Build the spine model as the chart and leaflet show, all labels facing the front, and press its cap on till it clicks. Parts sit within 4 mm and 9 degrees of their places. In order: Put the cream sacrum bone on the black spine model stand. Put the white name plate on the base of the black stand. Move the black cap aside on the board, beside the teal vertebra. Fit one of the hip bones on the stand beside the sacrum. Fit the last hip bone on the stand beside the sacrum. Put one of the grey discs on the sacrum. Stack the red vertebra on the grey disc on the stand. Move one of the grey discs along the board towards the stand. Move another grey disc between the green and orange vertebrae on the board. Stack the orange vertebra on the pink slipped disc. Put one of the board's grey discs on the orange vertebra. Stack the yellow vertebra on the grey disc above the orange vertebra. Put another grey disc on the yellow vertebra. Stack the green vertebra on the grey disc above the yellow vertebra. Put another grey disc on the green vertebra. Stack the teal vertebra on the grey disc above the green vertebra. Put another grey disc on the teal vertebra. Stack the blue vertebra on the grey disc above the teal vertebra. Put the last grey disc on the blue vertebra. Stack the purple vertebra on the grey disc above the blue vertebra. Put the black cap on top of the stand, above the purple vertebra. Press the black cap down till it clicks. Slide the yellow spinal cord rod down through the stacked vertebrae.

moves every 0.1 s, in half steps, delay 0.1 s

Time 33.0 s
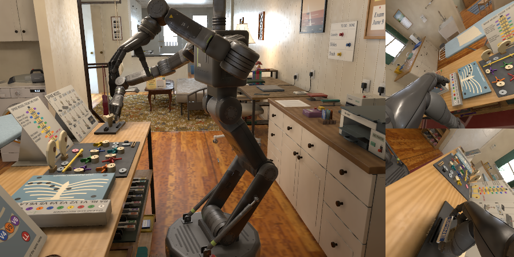C517 R382618725483598501496500400044t515508624i515587625m506545563r490543556l478541551e453546742 L447530515500600499595500530096t515512623i521394624m504394625r487393622l472396602e528521496

hold
hold
R493508505
R495514503
R495520503
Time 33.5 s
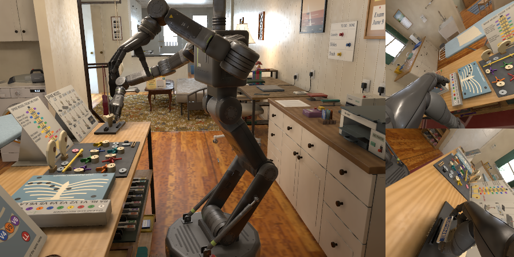C517 R383618724483598501496500400044t515508624i515587625m506545563r490543556l478541551e454546743 L447530515500600499595500530096t515512623i521394624m504394625r487393622l472396602e528521496

R495522503
R493518505
R493514505
R492516503
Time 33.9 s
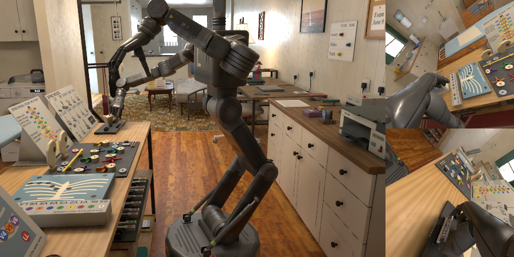C517 R383621725483598501496500400044t515508624i515587625m506545563r490543556l478541551e454547742 L447530515500600499595500530096t515512623i521394624m504394625r487393622l472396602e528521496

R492520503
R492520503
R492518506501500502500
hold
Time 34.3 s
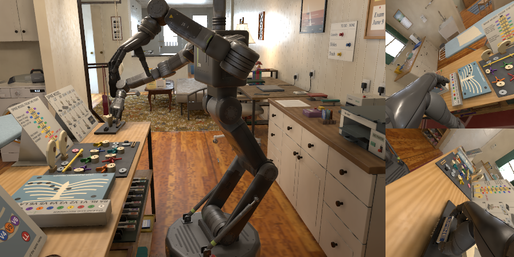C517 R383623724482598501496500400044t515508624i515587625m506545563r490543556l478541551e453549741 L447530515500600499595500530096t515512623i521394624m504394625r487393622l472396602e528521496

R493514505
hold
hold
R491508504
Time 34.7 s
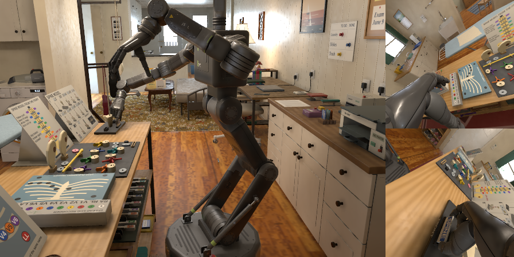C517 R383623724482598500496500400044t515508624i515587625m506545563r490543556l478541551e454549741 L447531515500600499595500530096t515512623i521394624m504394625r487393622l472396602e528521496

R493502505
R493498505
R492498506500500500500
R491500504
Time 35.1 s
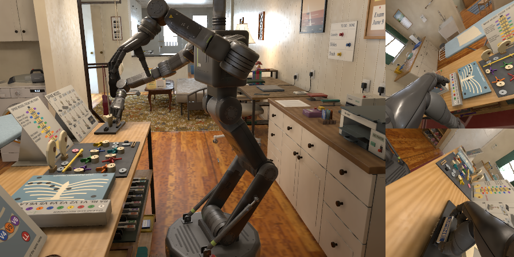C517 R383622725482598501497500400044t515508624i515587625m506545563r490543556l478541551e454548742 L447531515500600499595500530096t515512623i521394624m504394625r487393622l472396602e528521496

hold
hold
R492506503
Rt500518499i502482499
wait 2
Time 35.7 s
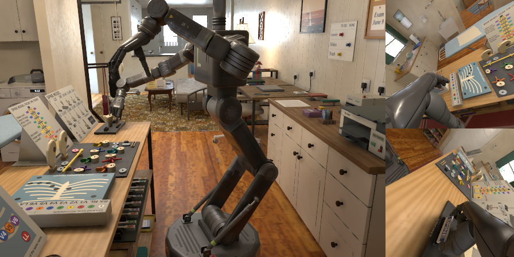C517 R383621724482598501497500400044t514508624i516587625m506545563r490543556l478541551e454548742 L447530515500600499595500530096t515512623i521394624m504394625r487393622l472396602e528521496

R492506506
R493506507501500497500
R493506507
hold
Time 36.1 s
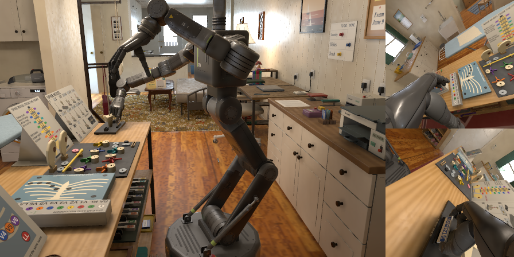C517 R383621725483599501497500400044t514508624i516587625m506545563r490543556l478541551e454548742 L447530515500600499595500530096t515512623i521394624m504394625r487393622l472396602e528521496

R493512505
R493518505
R492520506t502519499
R492520506
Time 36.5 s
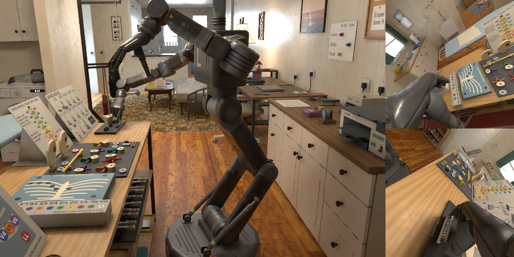C517 R384623725483599501497500400044t513508624i516587625m506545563r490543556l478541551e453548741 L447530515500600499595500530096t515512623i521394624m504394625r487393622l472396602e528521496

hold
hold
hold
R491510504t504518499
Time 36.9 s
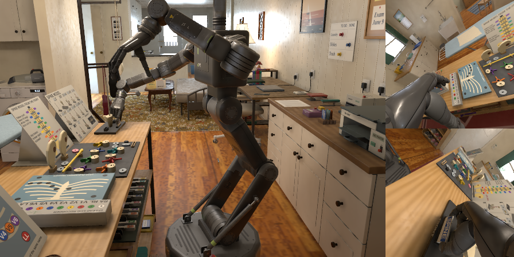C517 R383623725483599501497500400044t513508624i516587625m506545563r490543556l478541551e453549741 L447531515500600499595500530096t515512623i521394624m504394625r487393622l472396602e528521496

R492504503
R493500505
R493500505
R492500506
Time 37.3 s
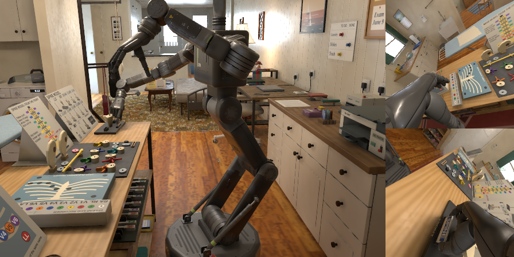C517 R384622725483599501497500400044t516507624i516587625m506545563r490543556l478541551e454548742 L447531515500600499595500530096t515512623i521394624m504394625r487393622l472396602e528521496

R491504504
hold
hold
hold
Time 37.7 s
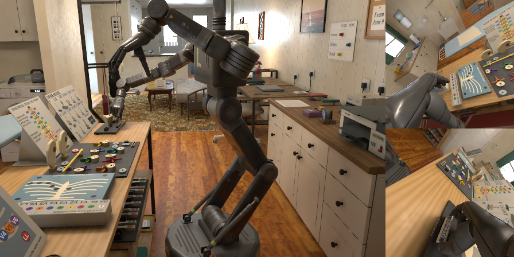C517 R383622725483599501497500400044t516507624i516587625m506545563r490543556l478541551e454548742 L447530515500600499595500530096t515512623i521394624m504394625r487393622l472396602e528521496

R493504505
R493502505
R492504506497500499500
hold
R491512504t500519498
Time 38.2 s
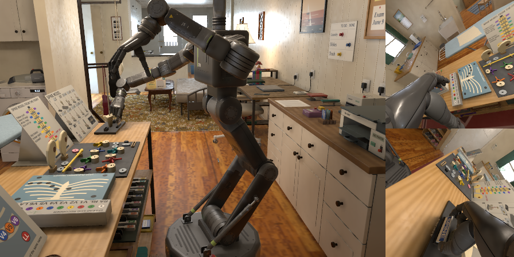C517 R384621725484599500497499400044t516507624i516587625m506545563r490543556l478541551e453548741 L447530515500600499595500530096t515512623i521394624m504394625r487393622l472396602e528521496

R491518504
R492520503
R492520503
hold
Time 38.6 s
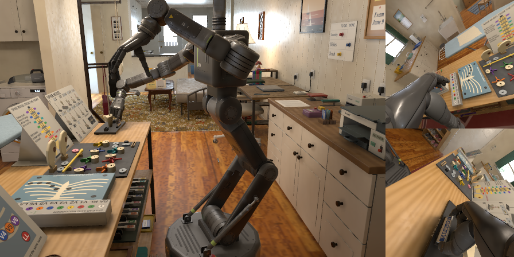C517 R384623725483599500497499400044t515508624i516587625m506545563r490543556l478541551e453549740 L447530515500600499595500530096t515512623i521394624m504394625r487393622l472396602e528521496

hold
R492514506
hold
hold
